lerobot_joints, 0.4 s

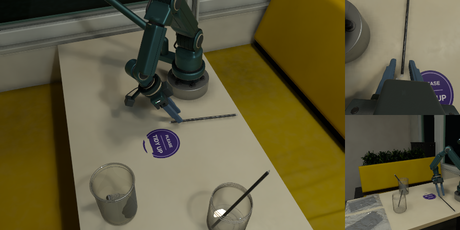R joints 3 29 117 28 57 -149, 170 46 33, -30 40 -86, 81 59 0, 28. Camera 795 354 789, -60 -31 -74, -46 89 0
{"j1.pos": 2.9, "j2.pos": 29.1, "j3.pos": 117.4, "j4.pos": 27.6, "j5.pos": 57.0, "j6.pos": -149.2, "grip.pos": 35}

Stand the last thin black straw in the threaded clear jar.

{"j1.pos": 2.3, "j2.pos": 32.3, "j3.pos": 118.8, "j4.pos": 29.4, "j5.pos": 52.6, "j6.pos": -151.6, "grip.pos": 35}
